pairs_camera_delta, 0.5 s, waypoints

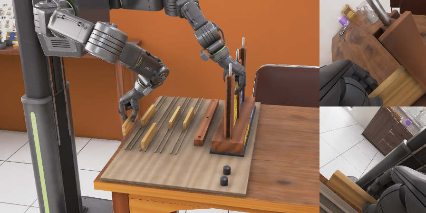R -103 43 1558, 4 93 37, -97 -6 25, 6, tips 13 29 105, 20 47 105, 5 48 105, -8 35 48, -18 34 44. L 243 -52 1496, 0 91 41, -96 -12 27, 6, tips 12 -29 105, 19 -48 105, 5 -48 106, -9 -36 47, -18 -35 43. Base. Camera 1479, -3 -93 -38

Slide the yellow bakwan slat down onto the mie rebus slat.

R: position x=+9 y=-21 z=-10 rotation rx=+0.8 ry=+18.7 rz=+5.7 grip=-6 thumb thumb_x=+2 thumb_y=+17 thumb_z=-6 index index_x=-2 index_y=-9 index_z=-4 middle middle_x=+0 middle_y=-7 middle_z=-4 ring ring_x=+0 ring_y=+0 ring_z=+0 little little_x=+0 little_y=+0 little_z=+0 | L: position x=-1 y=-2 z=-1 grip=+7 thumb thumb_x=+0 thumb_y=+4 thumb_z=+0 index index_x=+0 index_y=-4 index_z=+0 middle middle_x=+0 middle_y=-4 middle_z=+0 ring ring_x=+0 ring_y=+1 ring_z=+0 little little_x=+0 little_y=+0 little_z=+0 | base forward=+0 left=+0 turn_left=+0.0
